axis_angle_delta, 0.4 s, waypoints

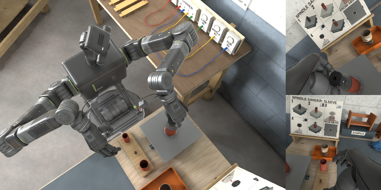R 455 -123 253, 12 48 -87, 97 -24 0, 74, tips 15 2 125, 21 91 126, 4 91 126, -13 92 121, -28 93 108. L 523 128 220, 0 1 -100, -99 -10 0, 21, tips 15 -21 124, 15 -69 125, 7 -45 63, -10 -43 56, -22 -41 51. Base. Camera 717 -112 1099, -38 21 -90, 57 82 -5

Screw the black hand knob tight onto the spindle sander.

right position: 0.0 0.1 0.0; rotation: 0.05 0.21 -0.98 0.3; gripper: 7.4; thumb: 0.0 -0.1 0.0; index: 0.0 0.0 0.0; middle: 0.0 0.0 0.0; ring: 0.0 0.0 0.0; little: 0.0 0.0 0.0
left position: 0.0 0.0 -0.2; rotation: -0.65 -0.03 0.76 0.2; gripper: 0.7; thumb: 0.1 -2.0 -0.5; index: 0.2 1.9 -0.6; middle: 0.0 0.0 0.0; ring: 0.0 0.0 0.0; little: 0.1 0.1 0.0
base: 0.0 0.0 0.0
